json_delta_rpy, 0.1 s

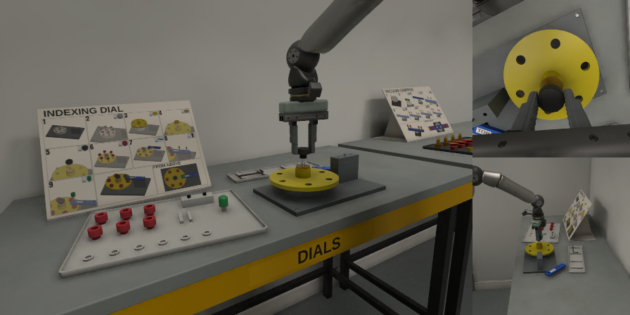R 147 -510 125, 0 0 -100, 95 -32 0, 34. Camera 587 10 260, -42 -88 -22, -89 44 -6

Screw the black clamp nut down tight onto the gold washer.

{"arm": {"grip": 0.22}}
